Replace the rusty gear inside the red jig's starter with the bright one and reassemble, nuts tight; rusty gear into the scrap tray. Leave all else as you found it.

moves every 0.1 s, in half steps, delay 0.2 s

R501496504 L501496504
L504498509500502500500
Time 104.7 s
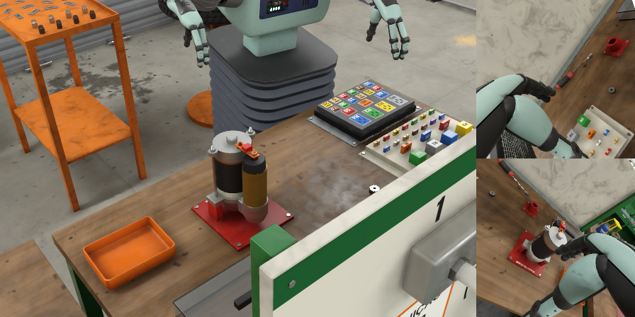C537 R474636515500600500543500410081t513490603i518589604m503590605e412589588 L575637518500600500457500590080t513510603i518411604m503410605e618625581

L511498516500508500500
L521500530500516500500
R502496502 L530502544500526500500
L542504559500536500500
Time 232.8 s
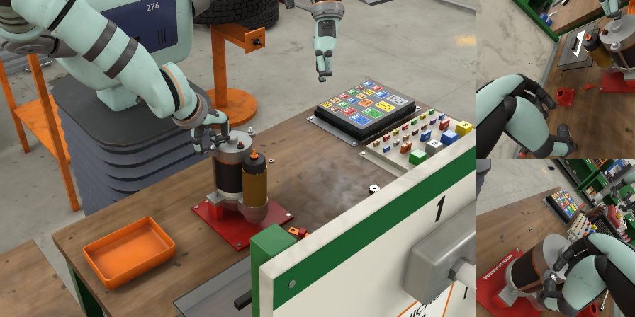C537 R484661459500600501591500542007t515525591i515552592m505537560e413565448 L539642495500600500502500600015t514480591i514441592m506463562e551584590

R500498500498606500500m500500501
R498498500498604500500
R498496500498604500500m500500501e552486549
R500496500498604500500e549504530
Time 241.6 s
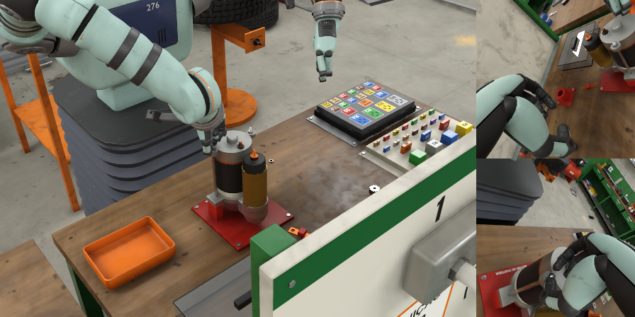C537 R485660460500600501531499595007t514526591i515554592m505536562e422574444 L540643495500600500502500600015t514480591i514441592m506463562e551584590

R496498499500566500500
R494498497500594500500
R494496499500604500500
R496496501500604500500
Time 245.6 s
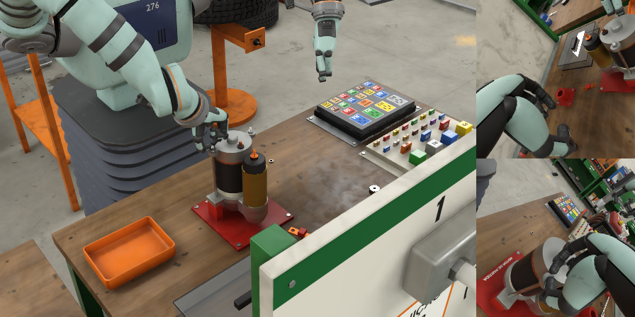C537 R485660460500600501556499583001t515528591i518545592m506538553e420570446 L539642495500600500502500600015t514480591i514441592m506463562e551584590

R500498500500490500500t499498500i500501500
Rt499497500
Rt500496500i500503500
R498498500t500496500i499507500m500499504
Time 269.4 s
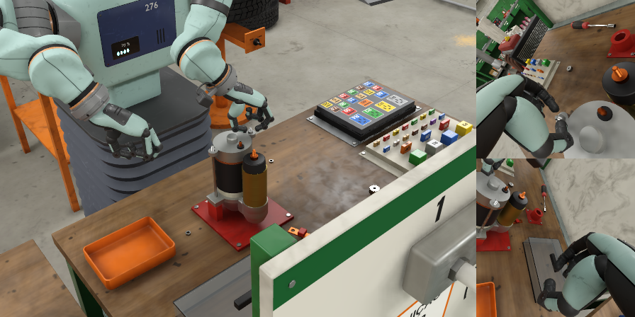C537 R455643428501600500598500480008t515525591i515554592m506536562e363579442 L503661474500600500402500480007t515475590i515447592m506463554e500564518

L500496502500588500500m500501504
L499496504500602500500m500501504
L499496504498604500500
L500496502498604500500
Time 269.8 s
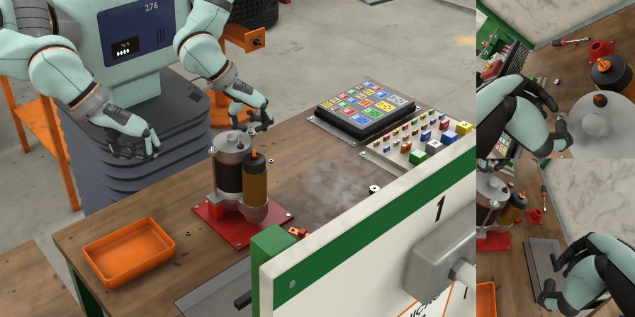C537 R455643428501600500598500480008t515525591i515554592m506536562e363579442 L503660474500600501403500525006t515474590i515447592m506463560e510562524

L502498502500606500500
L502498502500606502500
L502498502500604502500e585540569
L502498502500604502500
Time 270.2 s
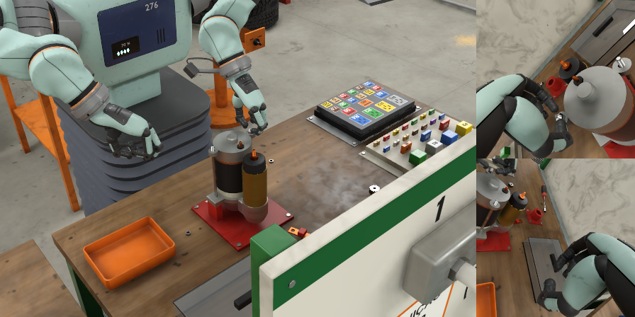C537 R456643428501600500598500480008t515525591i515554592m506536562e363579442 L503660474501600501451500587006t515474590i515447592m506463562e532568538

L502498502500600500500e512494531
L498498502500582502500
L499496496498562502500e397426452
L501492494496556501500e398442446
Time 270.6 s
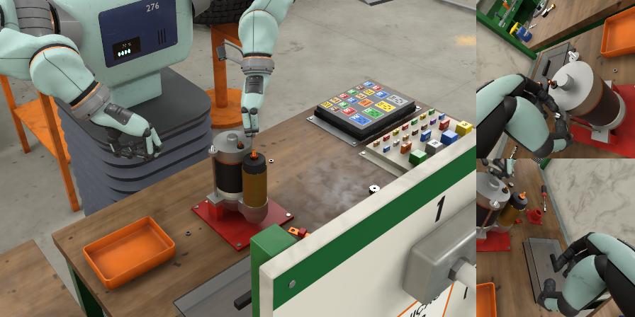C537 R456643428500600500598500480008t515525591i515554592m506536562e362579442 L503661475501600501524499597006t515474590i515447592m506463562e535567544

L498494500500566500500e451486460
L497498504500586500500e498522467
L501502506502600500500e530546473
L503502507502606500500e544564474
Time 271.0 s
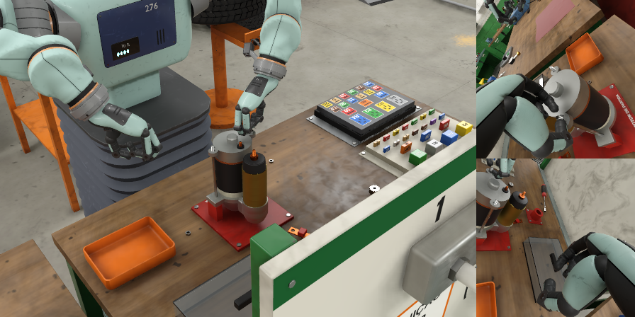C537 R455643428501600500598499480008t515525591i515554592m506536562e363579442 L502660473500600499567500574006t515474590i515447592m506463562e523561535

L503500505502582500500t500496500i500506499e537558478
L499498504500540500500
L495496503500512500500t500496500e509514496
Lt500497500i500500499
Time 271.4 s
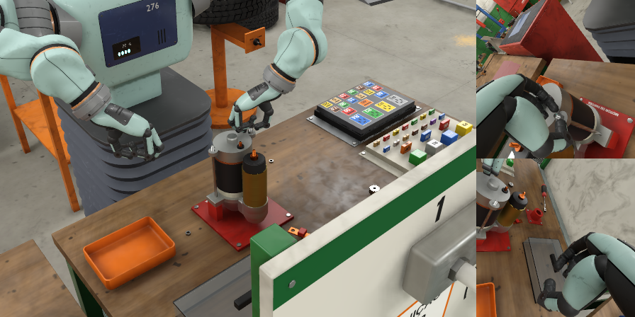C537 R456643428500600500598500480008t515525591i515554592m506536562e362579442 L503661474500600500598500518004t515473590i515449592m506463562e530571532

Li500498500
L501498504500500500500t501499499i501503499
Lt502493496i502509496m500500498
Lt502488492i503515492m500500497
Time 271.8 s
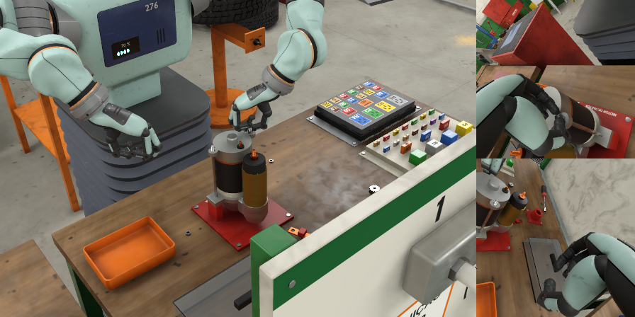C537 R455643428501600500598500480008t515525591i515554592m506536562e362579442 L503660474500600500599500515001t514470591i515450591m506463562e530572532

L497498504t501487492i502514492
L499498504500476500500t501488493i502512493m500500497e513502515
L502498502500434500500t501491495i502510494m500500497
L502498502498404500500t501494498i501506497
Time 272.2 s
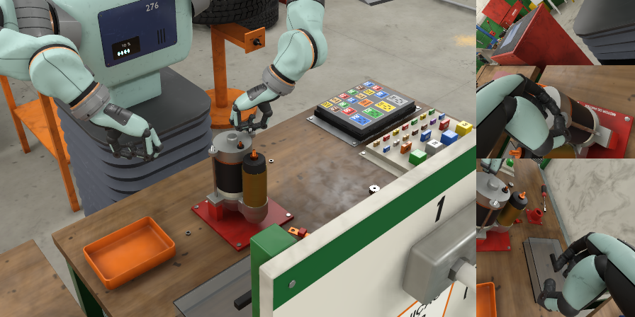C537 R455643428500600500598500480008t515525591i515554592m506536562e362579442 L502661474500600500598500517000t515469589i516455591m506463559e531572533

L502498502498394500500m500500497
L502498502500394500500t501494497
L502498502500394500500m500500498
L502498502500394500500i501506496m500500498
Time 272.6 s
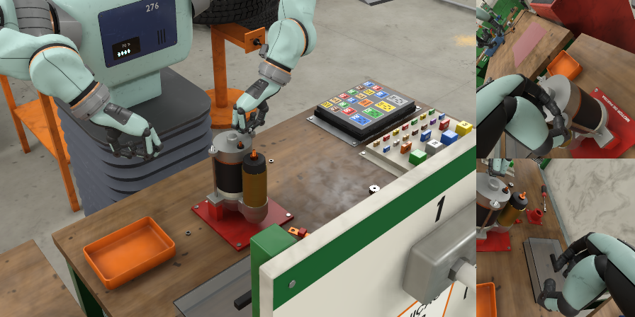C537 R456643428500600500598500480008t515525591i515554592m506536562e362579442 L503661474500600500564500577000t514469590i516455591m506463556e529563540

L501498504500394500500
L501498504500394500500e448482466
L502498502500394500500m500499499e457498459
L501498504500394498500e460508456
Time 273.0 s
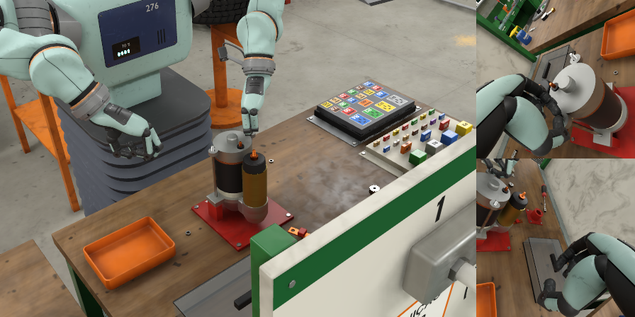C537 R456643428500600500598500480008t515525591i515554592m506536562e363579442 L503661474500600500489500599000t514469590i517455591m506463554e520558537

L499498504500394498500
L499498504500396500500
L499498504500394500500
L498498502500394500500
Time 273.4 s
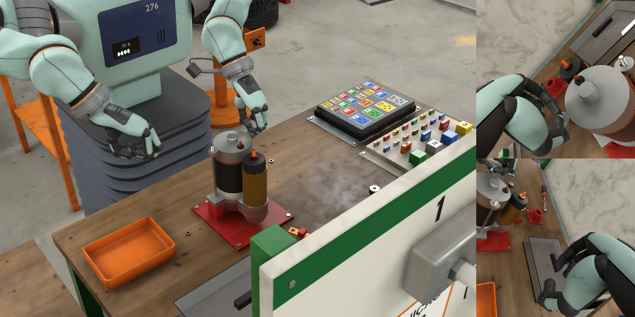C537 R456643428500600500598500480008t515525591i515554592m506536562e363579442 L504661474500600500421500562000t513469590i517456590m506462553e506558527

L498498502500394500500
L498498502500418500500t502497499i500503499
L498498500500462500500t501500500i500501500
L500498500500490500500t500501500i500499500
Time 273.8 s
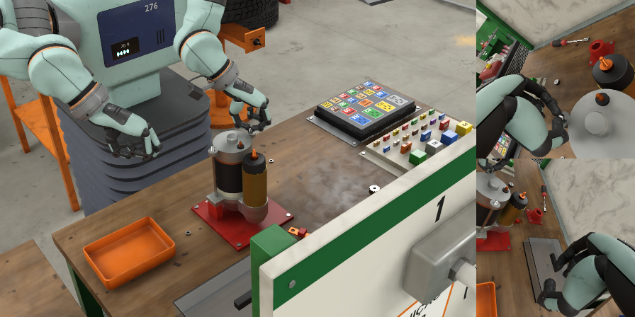C537 R455643428500600500598500480008t515525591i515554592m506536562e363579441 L503660475500600500401500489000t513469590i517456590m506462553e491561519

Lt500502500i500498500
Lt500503500i500497500
Lt501503500i500497500
Lt501504500i500497500
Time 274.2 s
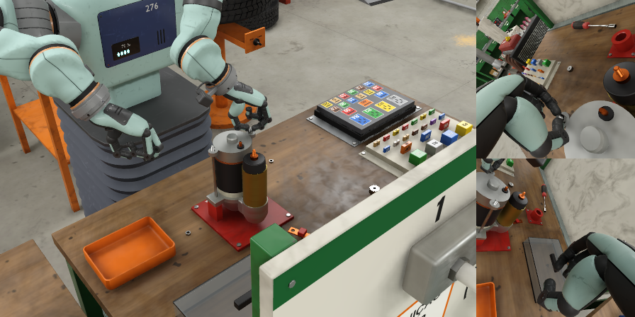C537 R456643428500600500598500480008t515525591i515554592m506536562e363579442 L503660474500600500402500480000t512471590i517454591m506462553e491561519

Lt501501500i499496500m500501504
Li499496501m500501506
Lt501500501i498497501m500502506
L500496502500524500500m499500505e515496505
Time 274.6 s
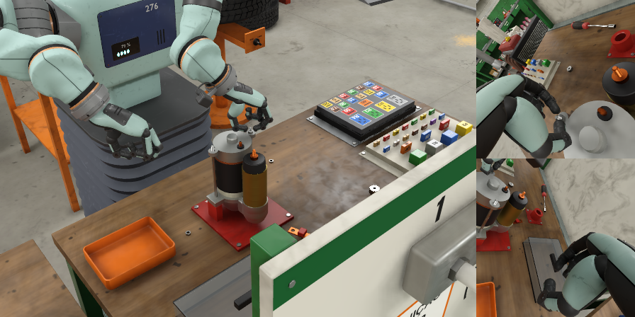C537 R456643428500600500598500480008t515525591i515554592m506536562e363579442 L503661474500600500402500480004t513474590i516450591m506463555e490562519

L500494502500566500500i499499500m499500504
L499494504500594500500
L501496504500602500500e568484537
L499498504500604500500
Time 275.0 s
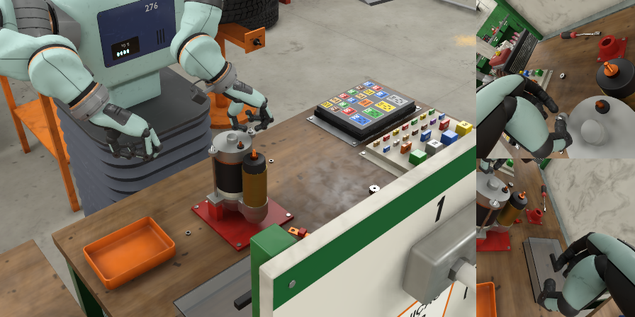C537 R455643428501600500598500480008t515525591i515554592m506536562e363579442 L503660474500600500401500512005t514474591i515448592m505464561e496558523

L500498502500604502500
L502498500500606502500
L502498500498606500500
L502498502498604500500
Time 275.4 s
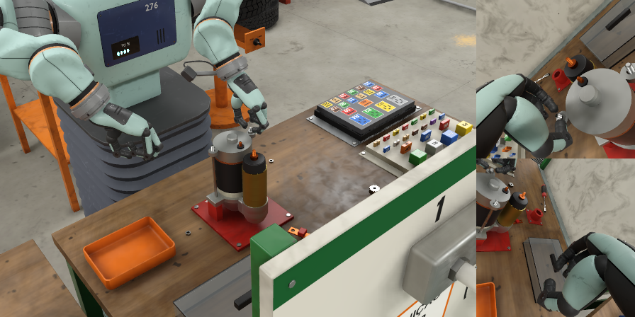C537 R456643428501600500598500480008t515525591i515554592m506536562e363579441 L503660474500600501439499579006t514474591i515447592m505464562e518559533

L502496502500604500500e549516542
L502496502500604502500
L500496500498604502500
L500498498498606502500e470496466
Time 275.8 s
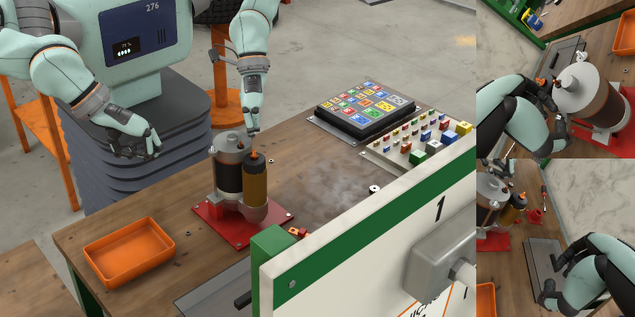C537 R456643428500600500598500480008t515525591i515554592m506536562e362579442 L503660474501600501514499599006t514474591i515447592m505464562e529562542

L500498498500606500500e493520462
L502500502502604500500e522544468
L501500504502604500500e538564471
L503500505502580500500t500495500i500505500e535560478
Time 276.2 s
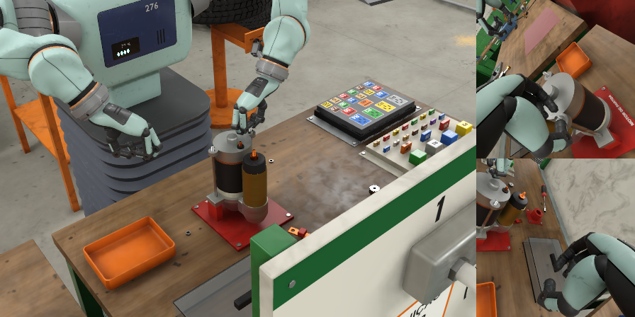C537 R455643428501600500598499480008t515525591i515554592m506536562e363579442 L502660474500600499581500559006t514474591i515447592m505464562e528565535

L503498505500540498500
L497496504
L495496503500502500500t500497500i500500499
Lt500498500i500499500
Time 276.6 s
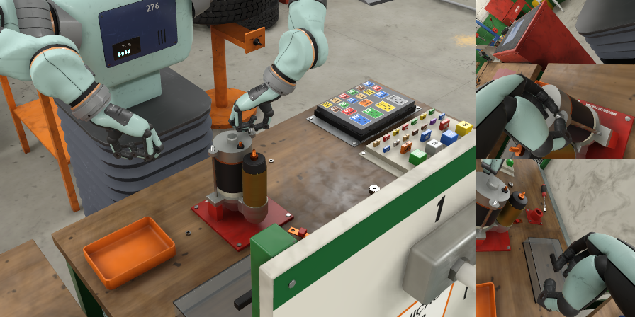C537 R456643428500600500598500480008t515525591i515554592m506536562e362579442 L503661474500600500599500515001t514470591i515450592m505464562e532573533

L499498504t501500498i501502499
Lt501497497i501506498m500500498
Lt501494496i501508496m501500497
Lt501494497
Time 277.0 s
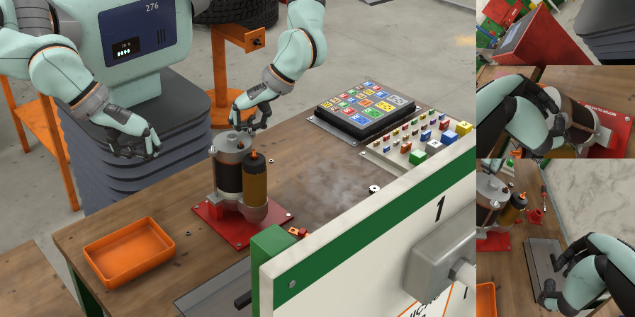C537 R456643428500600500598500480008t515525591i515554592m506536562e362579442 L503660474500600500599500515000t514470591i516451591m505464562e532573533

L499496504500486500500t501493496i501506497m500500497e509502508
L500496502500448500500m500500497e517492530
L500496502500412500500
L502496502498396500500t501494497i501506497m500500497
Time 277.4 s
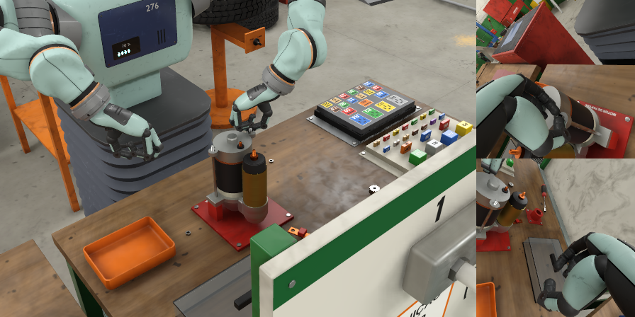C537 R456643428500600500598500480008t515525591i515554592m506536562e362579442 L503661474500600500597500524000t515469589i516454590m505464558e534572536

L502496502498394500500t501494498
L500496502500394500500m500500497
L500498502500394500500
L501498504500396500500
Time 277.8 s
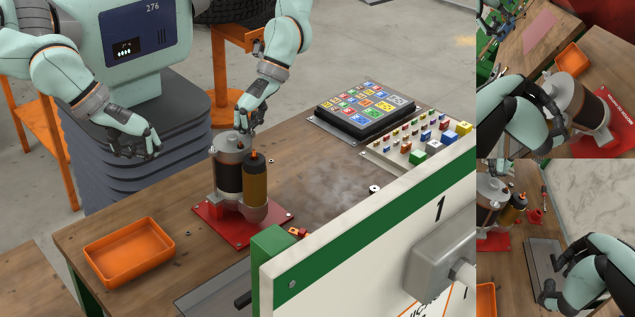C537 R456643428500600500598500480008t515525591i515554592m506536562e362579442 L503660474500600500553500585000t514469589i516454591m505464555e528562541

L501498504500394500500e433472467
L502498502500394500500t501493497i501506497m500499499e440488460
L501498504500394498500e457504457
L499500504500394498500e458512453
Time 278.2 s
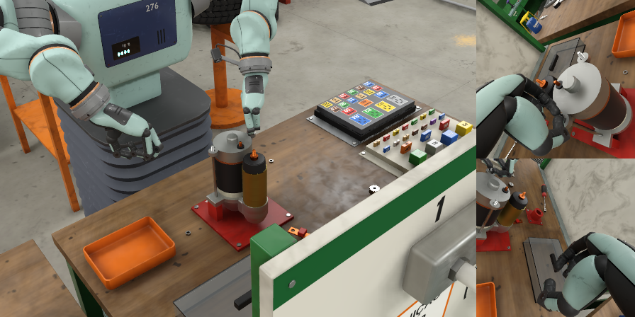C537 R456643428500600500598500480008t515525591i515554592m506536562e363579442 L503660474499600500476500597000t514469590i516455591m506464553e515556535

L499500504502394500500
L499500504500394500500
L498500502500394500500
L498500502500396500500e437526455
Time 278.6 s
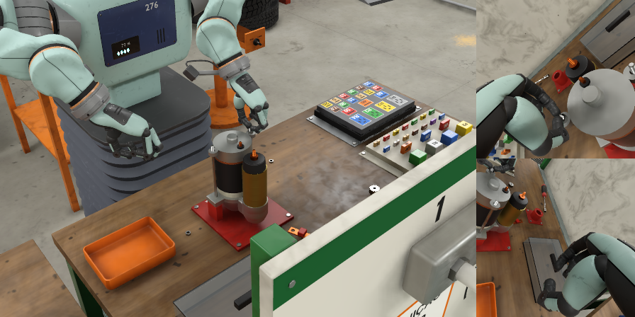C537 R456643428500600500598500480008t515525591i515554592m506536562e363579441 L504660474500600500413500550000t513469590i516456591m505463553e501557525

L498500502500408500500t503495498i501503499
L500502502500448500500t501499500i500501500
L500502500500484500500t501501500i500499500
Lt501502500i500498500
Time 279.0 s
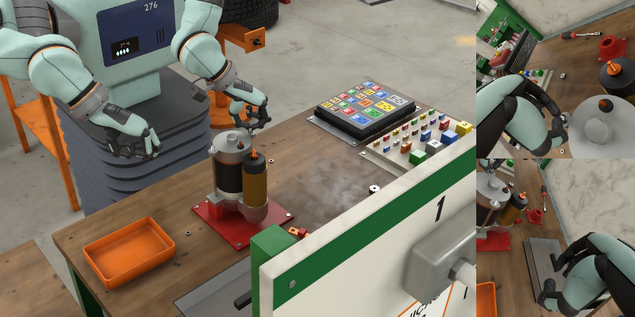C537 R455643428500600500598500480008t515525591i515554592m506536562e363579441 L503660475500600500402500482000t512469590i516456590m505463553e491561519

Lt501503500i500497500
Lt500503500i499497500
Lt500504500i499496500
hold
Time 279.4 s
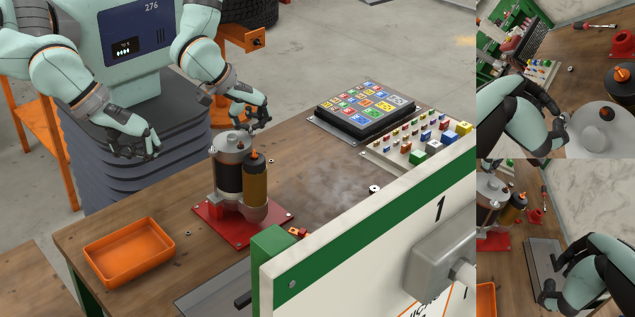C537 R456643428500600500598500480008t515525591i515554592m506536562e363579441 L503660475500600500402500480001t513471590i516454590m505463553e491561518

Lt501501500i500496501m500501504
Lm500500505
L500496502500512500500t502499500i500498501m500499506
L500496502500552500500t501500500m500500505
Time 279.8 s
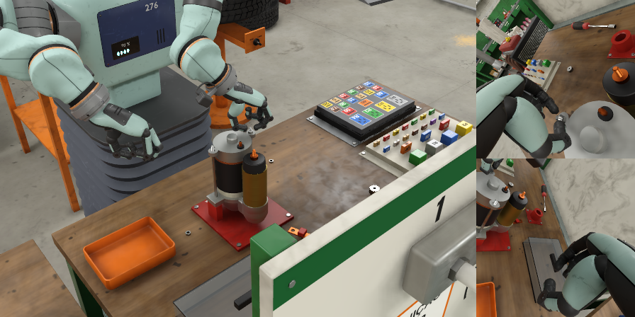C537 R456643428500600500598500480008t515525591i515554592m506536562e363579442 L503660474500600500402500480005t513474590i515449591m505463554e491561519

L499496504500588500500i499499500m500500505
L499496504500604500500e564480539
L501496504500604502500
L500498502500604502500e615512546
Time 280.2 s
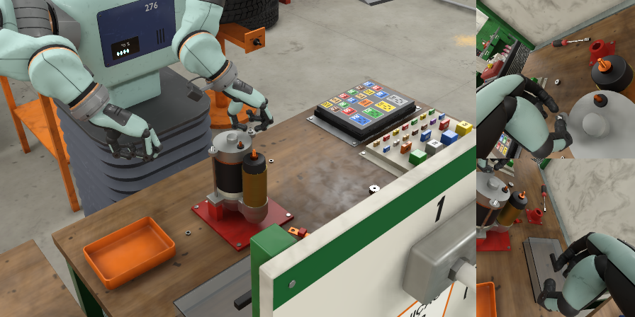C537 R455643428501600500598500480008t515525591i515554592m506536562e363579441 L503660474501600500403501526005t514474590i515448591m506463561e499557524

L500498502500604500500e638534555
L502498500498606500500
L504496501498604502500e598536561
L504496503500604502500
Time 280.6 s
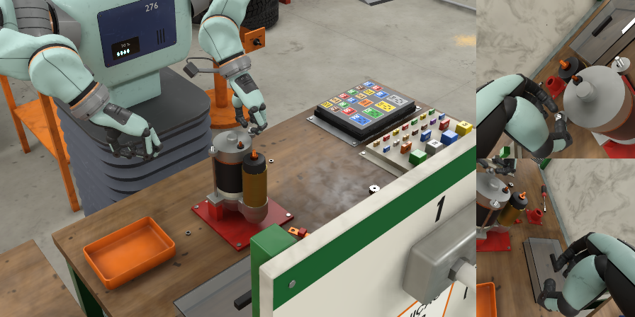C537 R456643428501600500598500480008t515525591i515554592m506536562e363579442 L503660474500600501450499587006t514474590i515447591m506463562e525562536

L502498502500604500500
L500498498498606502500
L499496496498606502500e444476461
L500496498498604500500e471504460
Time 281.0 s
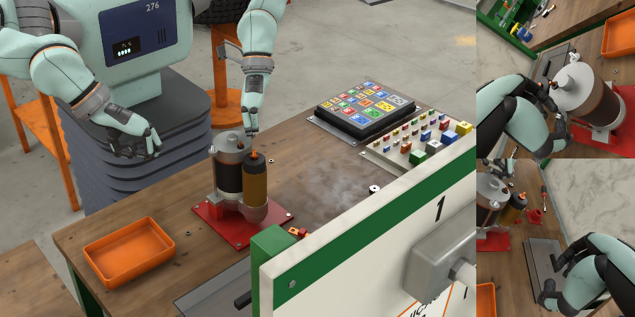C537 R456643428500600500598500480008t515525591i515554592m506536562e362579442 L503660475500600500527499596006t514474590i515447591m506463562e528562541

L499500504502604500500e512536468
L501500504502604500500e538558473
L505500505502592500500t500496500i500504500e539564475
L503498505500554500500t500495500e527546485
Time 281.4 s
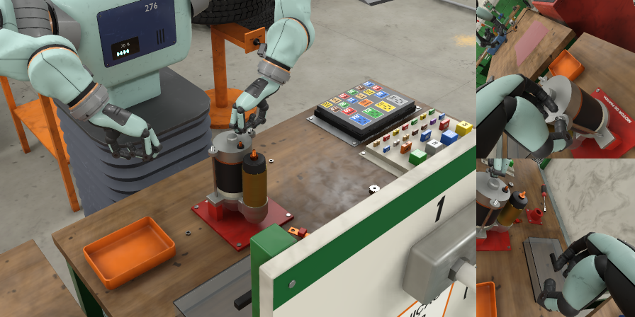C537 R455643428501600500598499480008t515525591i515554592m506536562e363579442 L502660474500600499588500547006t514474590i515447591m506463562e529567534

L497496504500518500500i500505500
L495496503i500503500
Lt500498500i500499500
L499498504500500500500t500502500i500501500
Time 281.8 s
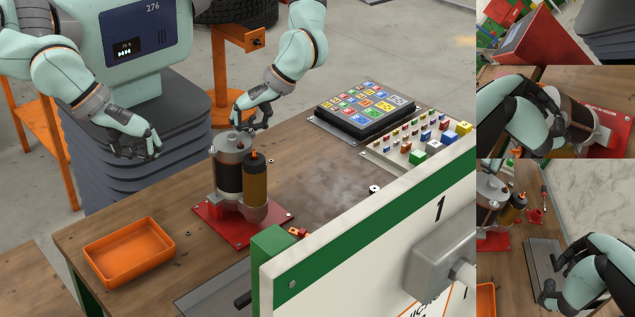C537 R456643428500600500598500480008t515525591i515554592m506536562e362579442 L503660474500600500599500515000t514470590i515451592m506463562e532573533

Lt501500499i501502499
Lt501497497i501506497m500500498
Lt501493496i501508496m500500497
L500496502500486500500t501494497e511504508
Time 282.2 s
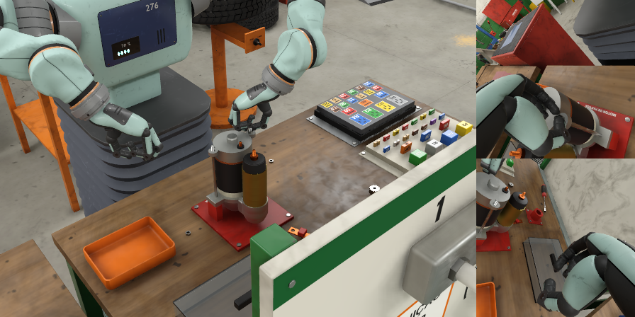C537 R456643428500600500598500480008t515525591i515554592m506536562e362579442 L503660474500600500599500515000t515470590i516453591m506463562e532573533

L500496502500448500500t501495499i501505498m500500497e519494530
L502496502500412500500t500497499i501503498
L502496502500396500500m500500497
L502496502500394500500t500496498i501504498
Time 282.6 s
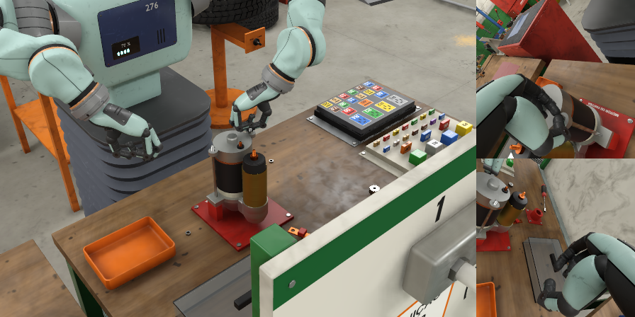C537 R456643428500600500598500480008t515525591i515554592m506536562e362579442 L502660474500600500592500540000t515469590i516455591m506463558e534570538

L500496502500394500500i501505498m500500497
L500498502500394500500t501495497i501506497
L501498504500394498500t501494497m500500498
L501498504500394498500m500500498e427472464
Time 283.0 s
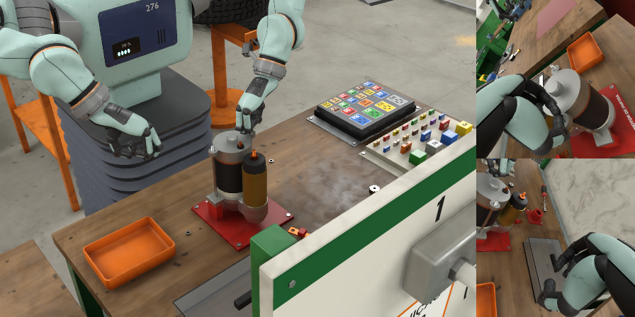C537 R456643428500600500598500480008t515525591i515554592m506536562e362579442 L503660474499600500535500594000t514469590i517455591m506463555e525560540

L502498502498394500500t501493497i500507496m500499498e442488463
L502498502498394500500t502493497e457504459
L501500504502396500500e458512455
L501502504502396500500
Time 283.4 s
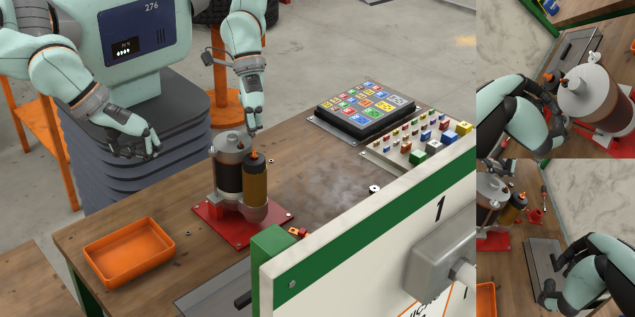C537 R455643428501600500598500480008t515525591i515554592m506536562e363579441 L503660474500600499457501590000t514469590i516455591m506462553e513556533

L499502504502394498500e410506450
L497502504500394498500i501505498
L498502502500394500500
L498502502500408502500t502495498i501503499
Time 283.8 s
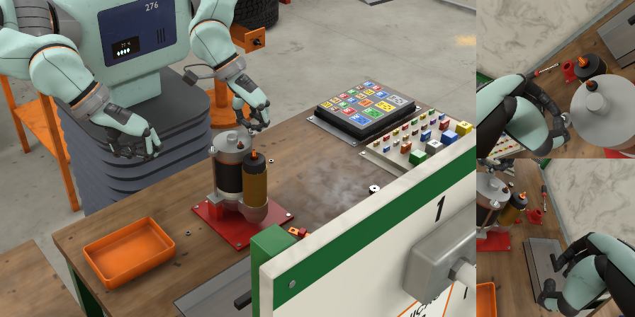C537 R455643428500600500598500480008t515525591i515554592m506536562e363579441 L504660475501600500405500532000t514470590i516456590m506462553e497558523

L498502500500448502500t501499500i500501500
L498502500500484500500t501501500i500499500
L500502500t501502500i500498500
Lt501503500i500497500
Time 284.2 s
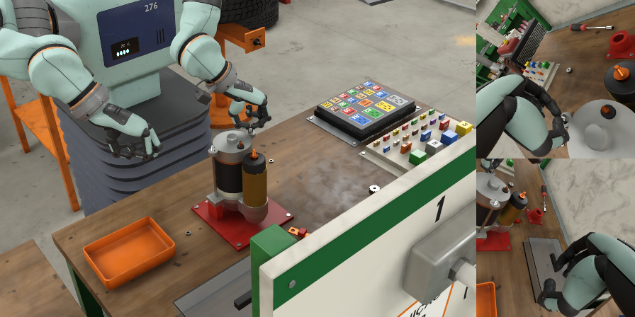C537 R456643428500600500598500480008t515525591i515554592m506536562e363579441 L503660475500600500402500480000t513470590i516456590m506462553e490561519

Lt500503500i499497500
Lt500504500i499497500
Lt500502500i499496500m500501502
Li499496501m500500505
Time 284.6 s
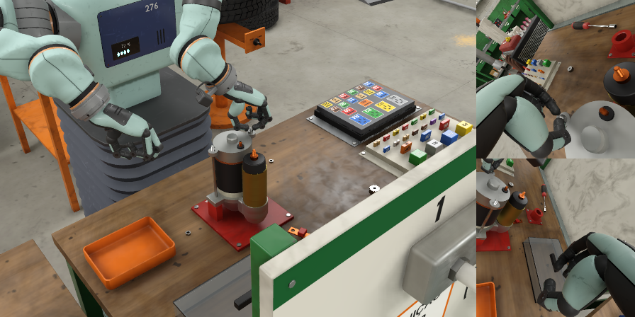C537 R456643428500600500598500480008t515525591i515554592m506536562e363579442 L503660474500600500402500480002t514472590i516453590m506462553e490561519

Lt501500501m500500505
L500498502500512500500i500498501m500500505
L500496502500552500500m500500504
L500496502500588500500i500499500m500501504e545476531
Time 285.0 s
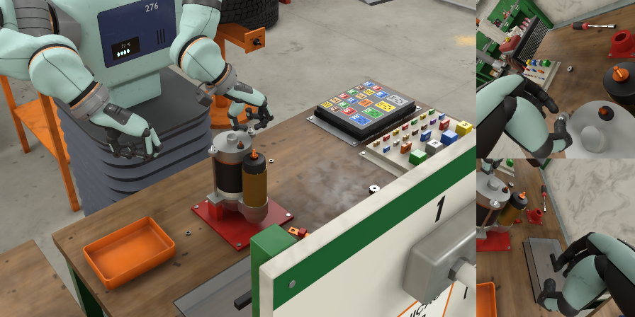C537 R456643428500600500598500480008t515525591i515554592m506536562e363579442 L503660474500600500402500481006t514474590i515449591m506462557e490561519

L499496504500602500500
L499498504500604502500m500501502e586492539
L499498504500606502500e628516547
L502498502500604502500
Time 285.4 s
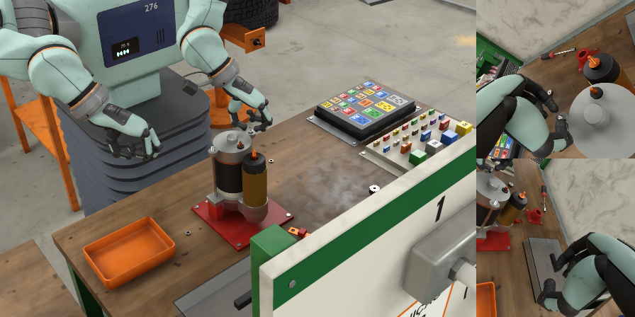C537 R455643428501600500598500480008t515525591i515554592m506536562e363579442 L503660474501600501410500544006t515474591i515448591m506463561e503557527

L504498501498604502500
L502498500498606500500
L502496500498606500500
L502496500500604502500e512496523
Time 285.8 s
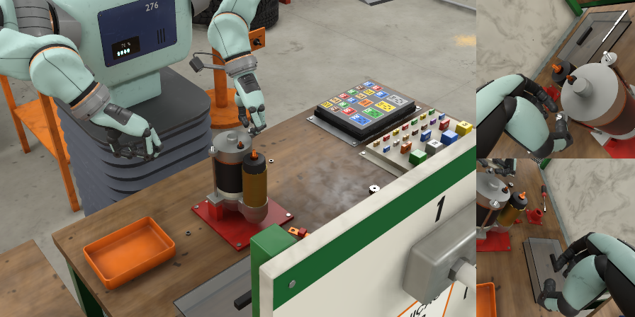C537 R456643428500600500598500480008t515525591i515554592m506536562e363579442 L503660474500600501469499595006t515474591i515448591m506464562e529563539

L500496500498604502500
L498496498498604502500e450480464
L500496498500604500500e473506458
L500498502502604500500e512536468
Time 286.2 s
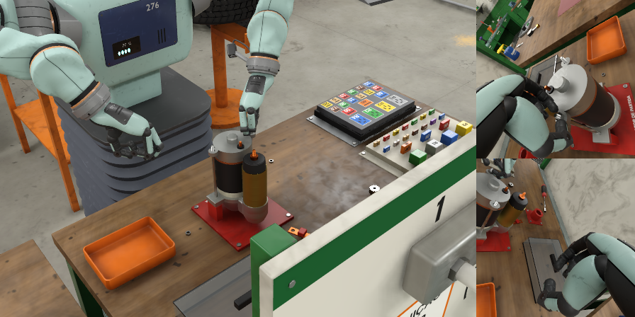C537 R456643428500600500598500480008t515525591i515554592m506536562e362579442 L503660474500600499546501589006t515474591i515448591m506464562e526561539

L501500504502606500500e540560473
L503500507502592500500t500496500i500503501e541566475
L503498505500552500500t500495500i500504501
L497498504500518500500i501505500e511522494
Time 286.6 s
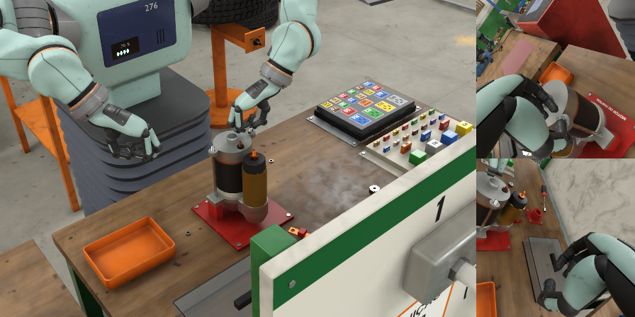C537 R456643428500600500598500480008t515525591i515554592m506536562e363579442 L503660474500600500595500530006t515474591i515448591m506464562e531571533

Lt500497500i500501500
Lt500497500
L499496504500500500500t500500499
Li500503498
